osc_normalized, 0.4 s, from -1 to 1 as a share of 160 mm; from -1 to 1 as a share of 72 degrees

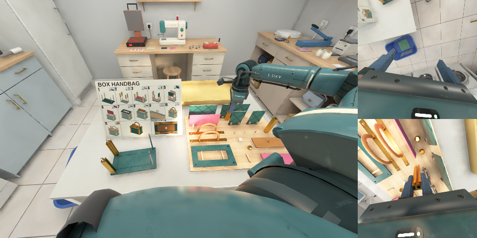R 401 -512 149, 1 0 -100, 74 -67 1, 19. L 475 377 426, 0 0 -100, -61 79 0, 110. Base. Head -29 46. Camera 100 -40 585, 61 -34 -72, -49 -87 0

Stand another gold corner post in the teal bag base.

[0.067, 0.479, 0.420, 0.002, 0.002, 0.056, 1.00, 0.000, 0.000, 0.000, 0.000, 0.000, 0.000, -1.00, 0.000, 0.000, 0.000, 0.000, 0.000]
